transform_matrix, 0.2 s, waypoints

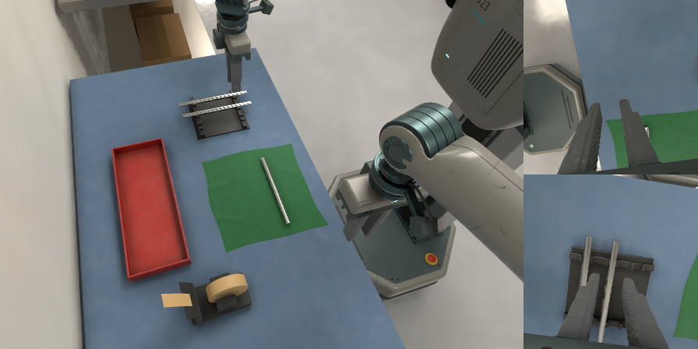R 584 -266 112, 0 0 -100, -2 100 0, 30. L 488 241 188, 0 0 -100, 100 0 0, 24. Base. Camera 757 425 756, -20 -51 -84, -95 30 5
right matrix: -1.000 -0.016 0.001 0.584 -0.016 1.000 -0.002 -0.266 -0.001 -0.002 -1.000 0.112; gripper: 0.030
left matrix: 0.002 1.000 -0.001 0.488 1.000 -0.002 0.003 0.241 0.003 -0.001 -1.000 0.188; gripper: 0.024
base: 0.000 0.000 0.000

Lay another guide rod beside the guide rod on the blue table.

right matrix: -1.000 -0.005 0.001 0.627 -0.005 1.000 -0.003 -0.264 -0.001 -0.003 -1.000 0.065
left matrix: 0.012 1.000 -0.001 0.488 1.000 -0.012 0.003 0.241 0.003 -0.002 -1.000 0.188
